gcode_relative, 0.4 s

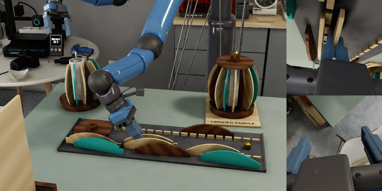R 599 199 1072, -17 50 -85, 61 73 31, 94. L 211 772 898, -54 8 -84, -15 -99 0, 5. Base. Camera 117 1900 1593, 6 -90 -43, -100 -6 -2

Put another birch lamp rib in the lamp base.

T2 G91 G1 X0.1 Y0.2 Z18.8 A0.0 B0.0 C0.0 S0.0
